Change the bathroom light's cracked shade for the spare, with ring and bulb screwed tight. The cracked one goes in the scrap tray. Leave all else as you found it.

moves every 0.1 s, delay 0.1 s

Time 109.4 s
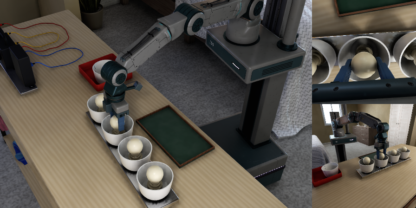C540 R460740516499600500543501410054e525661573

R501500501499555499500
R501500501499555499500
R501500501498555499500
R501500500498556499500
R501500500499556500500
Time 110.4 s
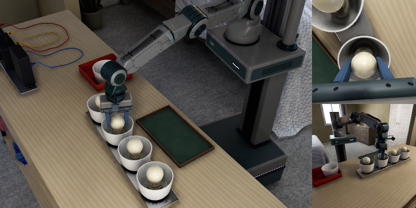C540 R461740516500600500400500492054e528662570

R501500500500528500500
R501500501500521499500
R501500501500512499500
hold
R501500500500502500500
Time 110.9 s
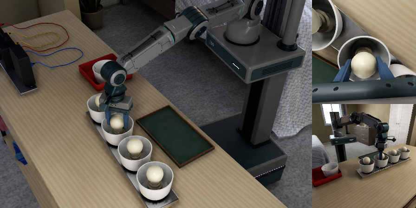C540 R461740516500600500404500528055e528663569

hold
hold
R501500500500501500518
hold
hold
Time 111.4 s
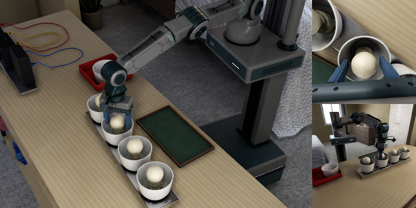C540 R461741516500600500404500529072e529663569

hold
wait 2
R500493500
R500484500
R500471501499500501500
R500464501498500502500
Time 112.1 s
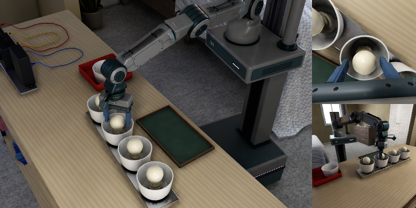C540 R461736516500600500404500529072e529661569

R502467502494500506500
R505476504491499510500
R507481506489499512500e533441504
R507481506489500513500
R509482509488501513500
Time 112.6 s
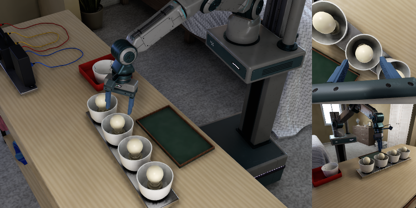C540 R463722518485598486405490529072e539637571

R519482517487500513500
R528483526486500514500
R531487529487500514500
R529493528489500513500
R522498523493500509500
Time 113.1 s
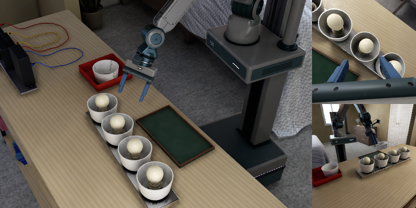C540 R474714528463586465409474533072e552610584

R515500517496500506500
R509500508498500503500
hold
hold
hold
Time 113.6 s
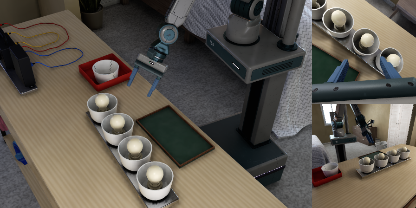C540 R480714533456580460412469535072e551602597

hold
hold
hold
hold
hold
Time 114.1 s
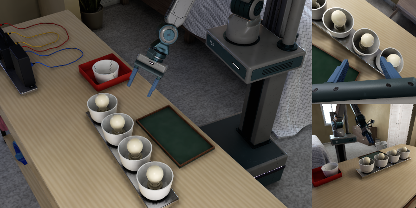C540 R480714533456581460412469535072e551602597

hold
hold
hold
hold
hold
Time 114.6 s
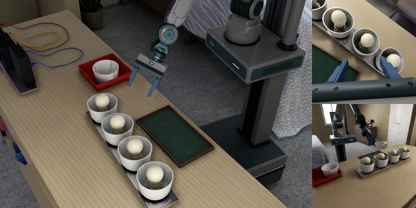C540 R480714533456581460412469535072e551602597

done
